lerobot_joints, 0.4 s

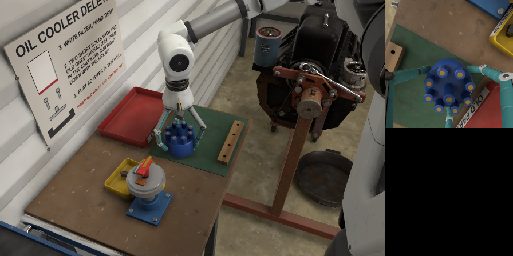R joints 53 75 -79 100 -105 67 -142, 402 -390 881, 0 0 -100, 98 -18 0, 87, tips 0 -49 198, 42 25 199, -44 27 199. Torso joints 504. Camera 211 274 1572, 16 -72 -68, -98 -22 0
{"j1.pos": 52.7, "j2.pos": 74.9, "j3.pos": -78.9, "j4.pos": 100.3, "j5.pos": -104.6, "j6.pos": 67.3, "j7.pos": -142.0, "grip.pos": 50, "thumb_x.pos": 0.0, "thumb_y.pos": -49.1, "thumb_z.pos": 198.3, "index_x.pos": 41.7, "index_y.pos": 25.2, "index_z.pos": 199.1, "middle_x.pos": -44.3, "middle_y.pos": 27.4, "middle_z.pos": 199.3, "t1.pos": 504.4}

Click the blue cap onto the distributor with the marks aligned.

{"j1.pos": 62.1, "j2.pos": 76.5, "j3.pos": -76.8, "j4.pos": 108.8, "j5.pos": -100.8, "j6.pos": 78.8, "j7.pos": -136.7, "grip.pos": 41, "thumb_x.pos": 0.0, "thumb_y.pos": -13.1, "thumb_z.pos": 191.3, "index_x.pos": -4.4, "index_y.pos": -2.9, "index_z.pos": 185.0, "middle_x.pos": 3.7, "middle_y.pos": -4.6, "middle_z.pos": 184.3, "t1.pos": 504.8}
